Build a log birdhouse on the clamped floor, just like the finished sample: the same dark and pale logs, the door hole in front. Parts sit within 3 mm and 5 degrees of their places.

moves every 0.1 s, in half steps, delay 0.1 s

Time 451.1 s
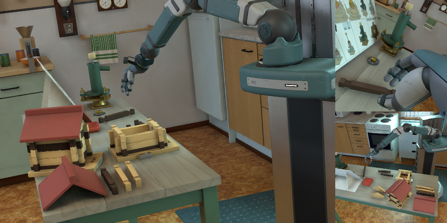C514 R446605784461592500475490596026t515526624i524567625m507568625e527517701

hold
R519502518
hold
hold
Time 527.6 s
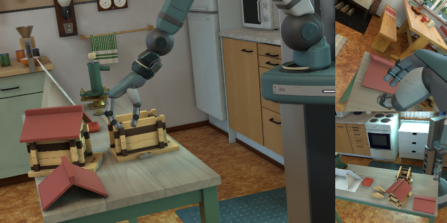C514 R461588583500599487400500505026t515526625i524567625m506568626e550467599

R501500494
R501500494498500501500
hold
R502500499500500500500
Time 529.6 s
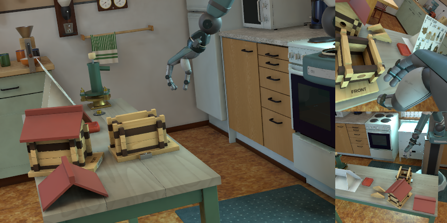C514 R501588686493599489415500552026t515526625i524567625m506568626e585469659

B486501481
R504496489 B497501490
B508501486
B520500472
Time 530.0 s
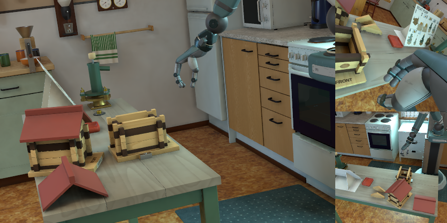C514 R505588692493599489416500555026t515526625i524567625m506568626e587469662

B531499454
R500502500 B541498440
B548497432
B553496425
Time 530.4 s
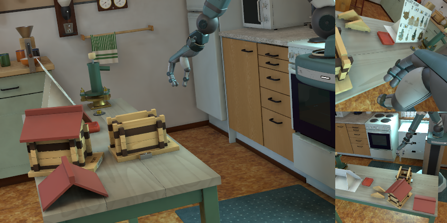C514 R498587707491599490426500567026t515526625i524567625m506568626e574469665

B556496422
B557496422
B555496426
B550496430
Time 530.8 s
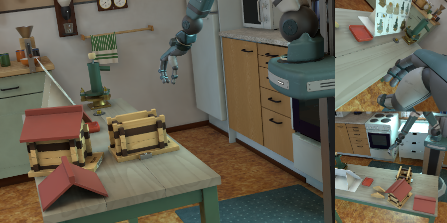C514 R487589729491599492442501581026t515526625i524567625m506568626e557469672

B543497440
B534497454
B525498469
R511502507 B513499486
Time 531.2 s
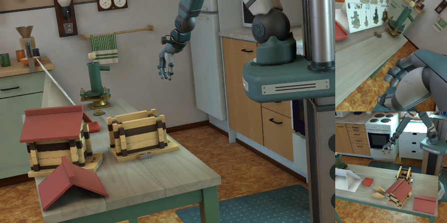C514 R487588745489599494455500589026t515526625i524567625m506568626e548468679

R516498505
hold
hold
hold
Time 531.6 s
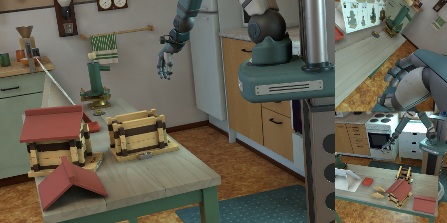C514 R487588745489599494455500589026t515526625i524567625m506568626e547468679

hold
R508502507500498500500 B500500500
R478506504503486498500
R440512501507472492500
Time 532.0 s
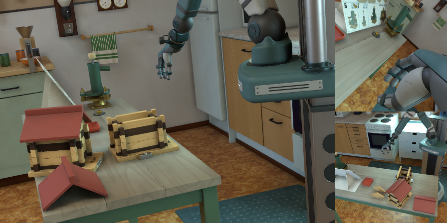C514 R485588745490599495452500588026t515526625i524567625m506568626e545469679

R407518494509460488500
R383522487512452486500
R372522475513448487500
R369522465514448489500
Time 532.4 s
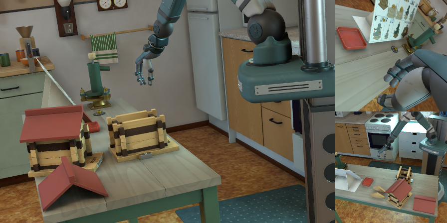C514 R461592742501600501426500567026t515526625i524567625m506568626e533476682

R370522457514448489500
R371522451514450489500
R373522444515450491500
R377522436517450492500
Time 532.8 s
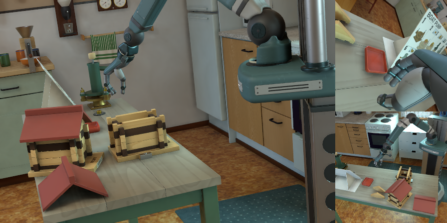C514 R433597733508599514407503536026t515526625i524567625m506568626e518487680

R380520426515452493500
R383520421515454493500
R390520421515454493500
R400518420515458496500
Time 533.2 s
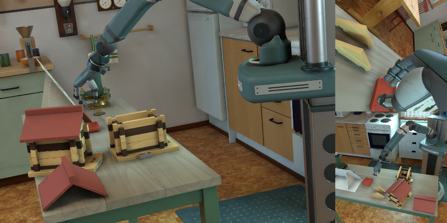C514 R408601717508596528400507503026t515526625i524567625m506568626e505500675

R420514430513466497500
R443512443509474498500
R470506468506486501500
R493502488501494502500
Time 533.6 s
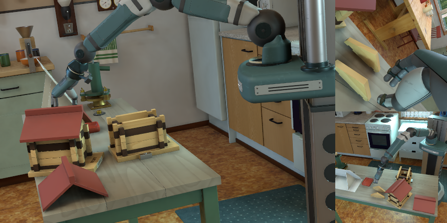C514 R395603706504593536402510485026t515526625i524567625m506568626e498509670

hold
hold
hold
hold
R505500504
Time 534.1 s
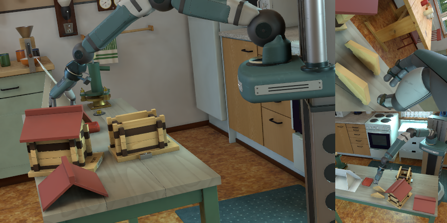C514 R394603706503593536402509484026t515526625i524567625m506568626e498509670

R508500507500500500500
R508500507
R506500505
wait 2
R504526499
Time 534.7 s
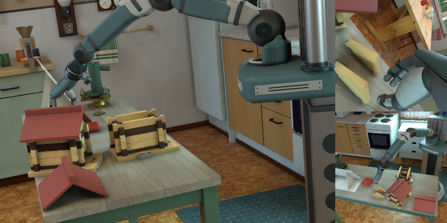C514 R395603707504593536402510485026t515526625i524567625m506568626e498509670

R502554496
R502572493
R502572493t500506500i500495500m500495500
R504562495
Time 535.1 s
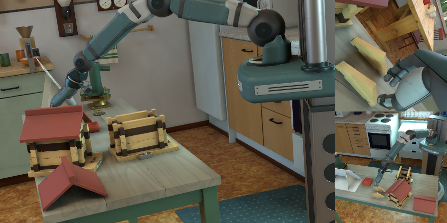C514 R394614705504593536402510484026t515526625i524567625m506567626e495517670

R504548499t500506500i500495500m500494500
R504528502t500505500i500495500m500494500
Rt500505500i500495500m500494500
Rt500502499i500499500m500499499
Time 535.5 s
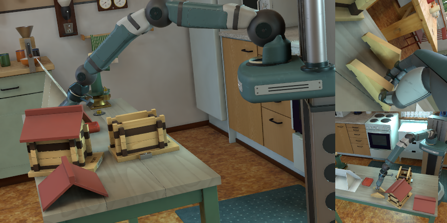C514 R394623705503593536402510484014t515532625i524561626m506561626e494522670

R506500501t501508497i499498499m500498498
R506500501500500500500t501513495i499496498m500496497
Rt501514495i499494497m500494497
Rt501512496i499493498m499493497
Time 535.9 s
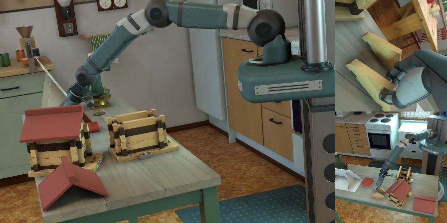C514 R394623705503593536402510484012t516534624i524561625m507561625e494522670

R504500502
R504484502
R507454499
R512420493
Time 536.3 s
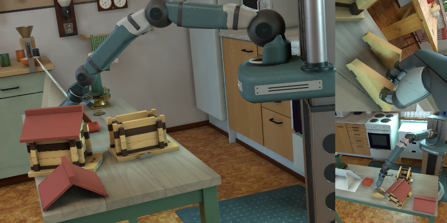C514 R394621705503593536402510484011t515534624i524561625m506561625e495519670

R521394481498498501500
R534386469
R548388455498496501500
R561400445498494501500
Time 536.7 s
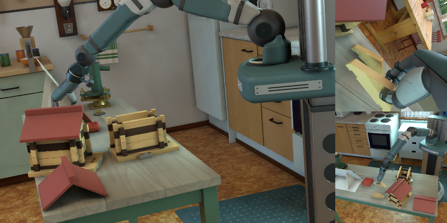C514 R399599700502594535402508483011t515534624i524561625m506560625e503497666

R572412436498494501500
R580424430498494501500
R588434427498492501500
R594446425497492500500
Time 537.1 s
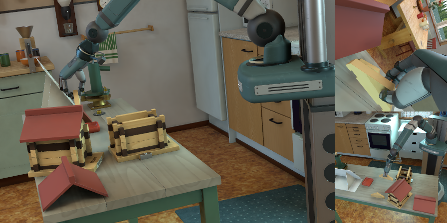C514 R413581686498594535403506478011t515534624i524561625m506560625e519477657

R601456424497492500500
R602476429497492500500
R598500434497494500500
R582530446497494500500
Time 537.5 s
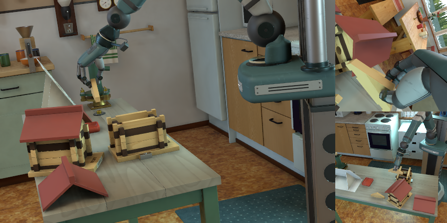C514 R434573670495594534404505473011t515534624i524561625m506560625e536465651

R560562463
R537574476499498498500
R519568488
R509544495
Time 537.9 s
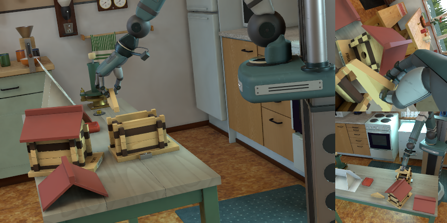C514 R444585663494594533405504470011t515534624i524561625m506560625e533466650

R506520498500500500500
hold
hold
hold
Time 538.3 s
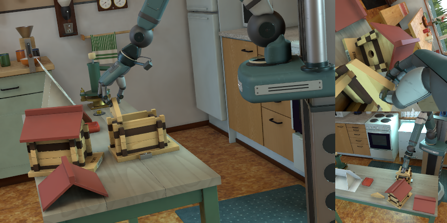C514 R445589663494594533405504470011t515534624i524561625m506560625e532467650

Rt500511497
hold
R500500500
hold
hold
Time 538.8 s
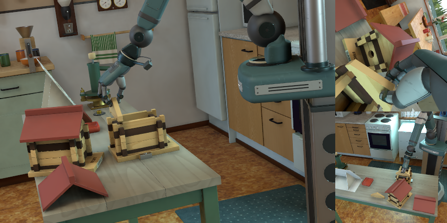C514 R445589663494594533405504470011t515534624i524561625m506560625e531467650

hold
R501506502502498499500
R500514503
R500514503502498499500
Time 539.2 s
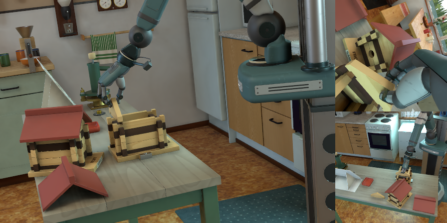C514 R444590663494594534405505469011t515534624i524561625m506560625e530468650

R504512502
R506510501
R503512500
R500512500
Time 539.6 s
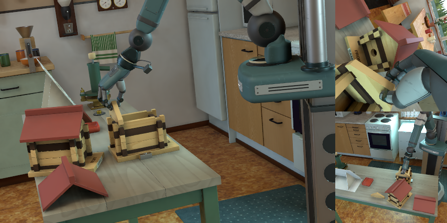C514 R444593663495594534405506469011t515534624i524561625m506560625e528469650

R502512499
R503510500
R503510500
hold
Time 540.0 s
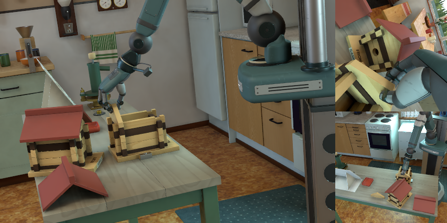C514 R444595663495594534405506469011t515534624i524560625m506560625e527470651

hold
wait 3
Rt501506498i499497499m500497499
Rt499500500i500499500m500499500
Rt500498500i500502500m500502500
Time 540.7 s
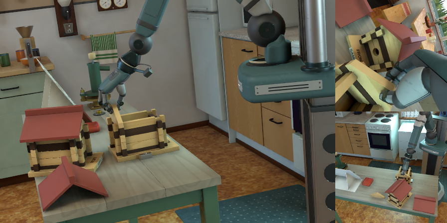C514 R444595663495594534405506469013t515533624i524561625m506560625e527470651

Rt500496500i500505500m500504500
Rt500494500i500507500m500507500
Rt501495500i500505500
hold
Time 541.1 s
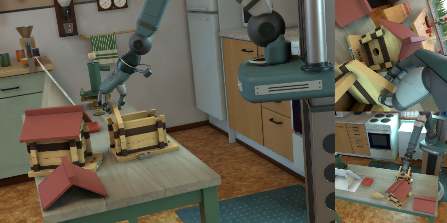C514 R444595663495594534405506469025t515527624i524567625m506567625e527470651

hold
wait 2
R503484500
R503458500
R495444504
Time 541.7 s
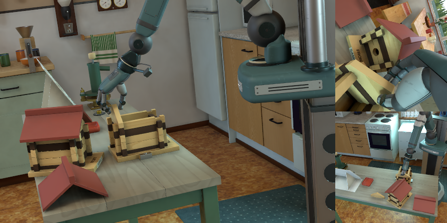C514 R444593663495594534405506469026t515526624i524567625m506568625e530468650

R479446509
R449470519500502503500
R416500532500504503500
R396526543500506503500
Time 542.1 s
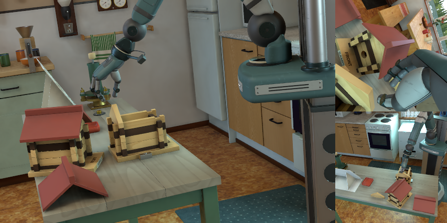C514 R436584666494594534405505470026t515526624i524567625m506568625e528469651

R387542547501506504500
R387550550502504506500
R388552552502504506500
R389552553502506506500
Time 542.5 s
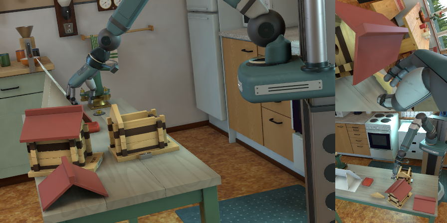C514 R412592676494594535404503474026t515526624i524567625m506568625e509486657

R391552555501506507500
R393550555
R396550555502504506500
R412544550502504506500
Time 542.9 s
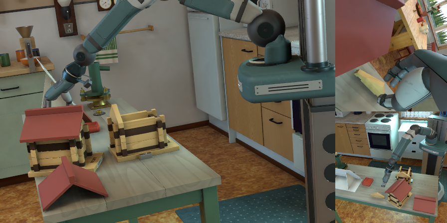C514 R388603688493593535403502477026t515526624i524567625m506568625e495511662

R435538540
R463524524501502504500
R489512509
R504502502501500504500
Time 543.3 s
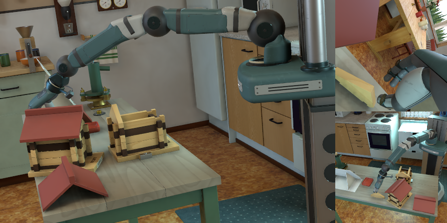C514 R375610695493593536402500480026t515526624i524567625m506568625e491531665

hold
hold
R513532497
R518558497t500505500i500495500m501495500
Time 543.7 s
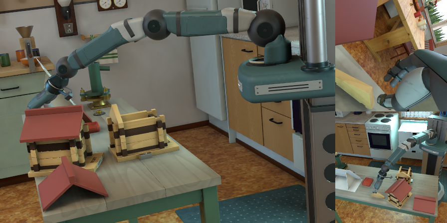C514 R374610695491593536402499480026t515526624i524567625m506568625e491532665

R516568498
R510552500t500505500i500495500m500495500
R510530500t500504500i500495500m500495500
Rt500504500i500495500m500495500
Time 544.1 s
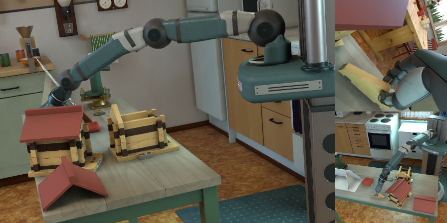C514 R375623695492593536402499480016t515531624i524562626m507563625e490540665

R512500499t500499500i500494500m500499500
Ri500494500
Rt500505499i500498499m500497499
Rt501512497i499498498m500494498
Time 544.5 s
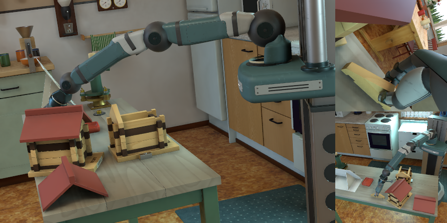C514 R375624695491593536402499480015t515530625i524557626m507561626e490540665

Rt502517495i499496497m499493497
Ri499494498
R512480499m499493497
R512448499t501513496i498493498
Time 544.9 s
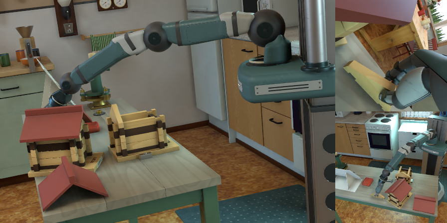C514 R375624695492593536402499480011t516533624i524559625m506560625e490539665

R519414498
R530390497499500498500
R544380494
R557380491
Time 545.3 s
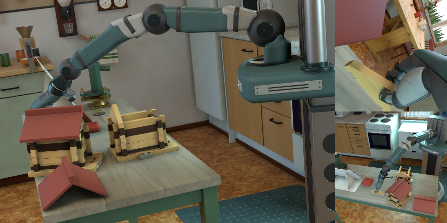C514 R379605694491593536402499480011t516533624i524559626m506560625e494516664

R573390489499500496500
R586400487
R597412485499500493500
R606424483
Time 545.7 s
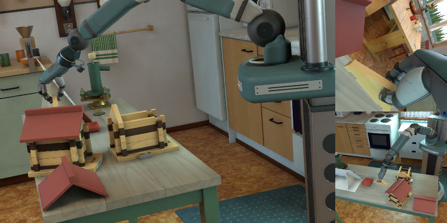C514 R394582691493593536402500480011t516533624i524559626m506560625e508489661

R615436482499500493500
R621446480499500493500
R624454477499500493500
R624464477499500493500
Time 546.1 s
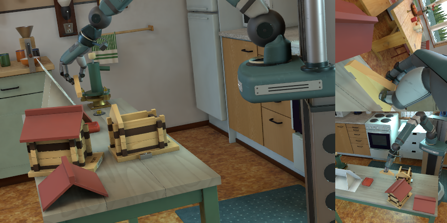C514 R418569686496593536402504479011t516533624i524559626m506560625e527471656

R627472477498500491500
R628478476498500491500
R630490475499498493500
R630504475499498493500
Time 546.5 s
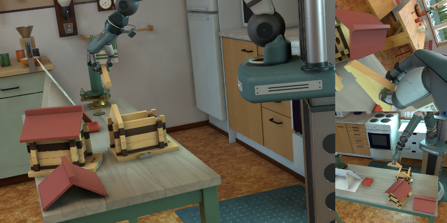C514 R444563680499593536403508479011t516533624i524559626m506560625e548460651

R624526477498500491500
R614552477498500491500
R592576482
R564594488t500513496i499492497
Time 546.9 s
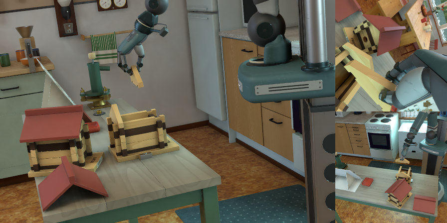C514 R468571674503593536403512478011t516533624i524559626m506560625e560457648

R538592496499500496500
R517572499
R508544501
R506520501
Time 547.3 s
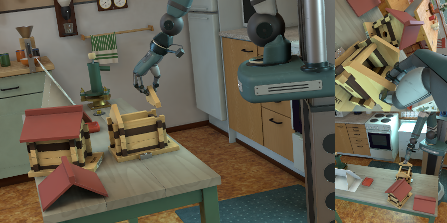C514 R475588673505593535403514478011t515533624i524559625m506560625e549460651

hold
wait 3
R504500505
hold
hold
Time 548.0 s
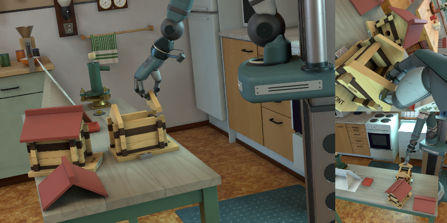C514 R475589673505593536403514478011t515533624i524558625m506560625e548460651

hold
R498510501504496505500
R496518501506492508500
R497518502505492506500
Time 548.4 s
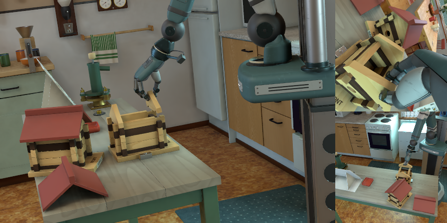C514 R474591673501593538404511476011t515533624i524558625m506560625e546461651

R500514503502496503500
R504512502
R504512502
R502512503
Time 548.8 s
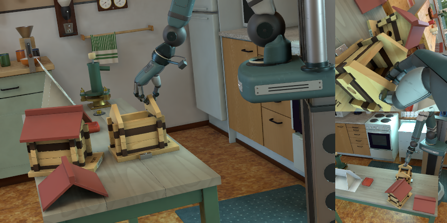C514 R474593673500592539404511474011t515533624i524558625m506560625e543462652

R502512503
R504510502
R504508502
hold
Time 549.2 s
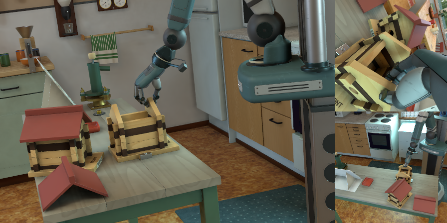C514 R474595673500592539404511474011t515533624i524559625m506560625e541463653

R502502503
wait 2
Rt500506499i499496499m500496499
Rt501500500i500500501m500499500
Rt500498500i500502500m500502500
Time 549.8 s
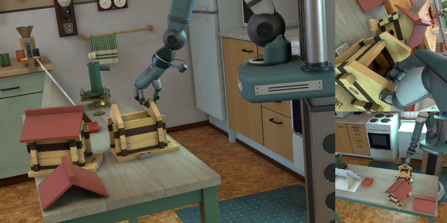C514 R474596673500592539404511474012t515532625i524559626m506560626e541463653

Rt500497500i500504500m500505500
Rt500494499i500509499m500508499
Ri500507500m500506500
Rt500497500
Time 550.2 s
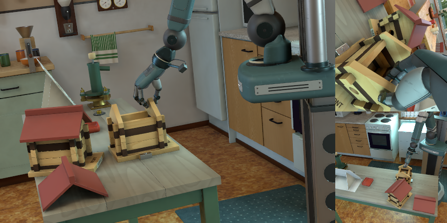C514 R474596673500592539404511474023t515527624i524565625m506566625e541463653

hold
R502500503t500501501
Rt500501500
R502484503
R501456502
